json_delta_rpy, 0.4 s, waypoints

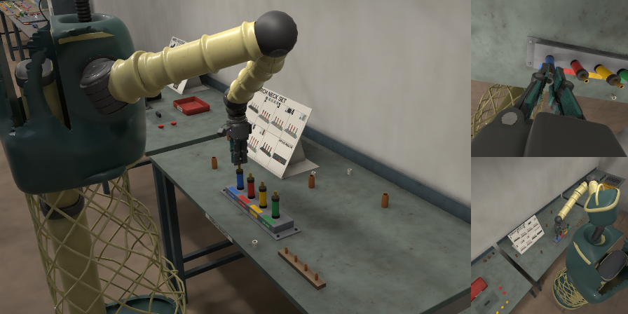R 498 -118 160, 0 0 -100, 5 -100 0, 12. Base. Camera -44 -1700 957, 29 86 -43, 94 -34 -5

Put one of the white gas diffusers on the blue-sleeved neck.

{"arm": {"position": {"x": -0.4, "y": -0.5, "z": -3.4}, "rotation": {"roll": 0.0, "pitch": -0.1, "yaw": 0.0}, "grip": 0.07}}
